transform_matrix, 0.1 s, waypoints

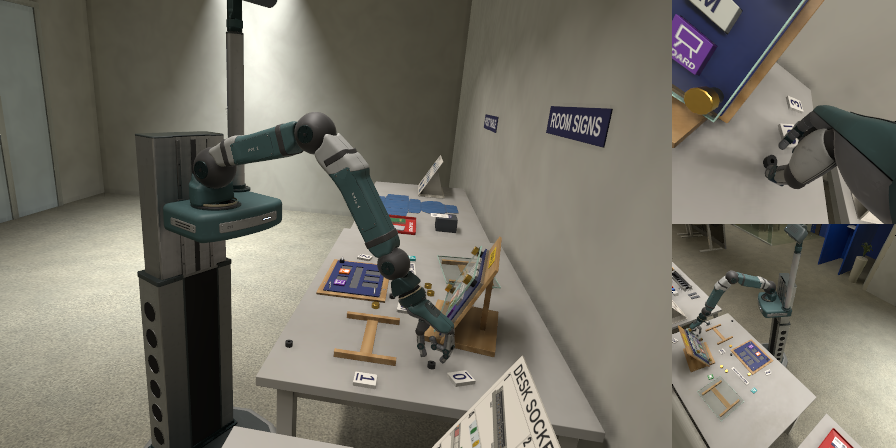R 706 120 34, 0 0 -100, 99 16 0, 17, tips 15 24 124, 16 70 125, 6 43 74. Base. Camera 1064 -755 606, -58 76 -28, 79 62 5
matrix: -0.164 0.986 0.000 0.706 0.986 0.164 -0.003 0.120 -0.003 -0.001 -1.000 0.034; gripper: 0.017; thumb: 0.015 0.024 0.124; index: 0.016 0.070 0.125; middle: 0.006 0.043 0.074
base: 0.000 0.000 0.000

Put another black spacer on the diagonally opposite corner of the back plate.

matrix: -0.168 0.986 0.006 0.705 0.986 0.168 0.000 0.119 -0.001 0.006 -1.000 0.018
base: 0.000 0.000 0.001
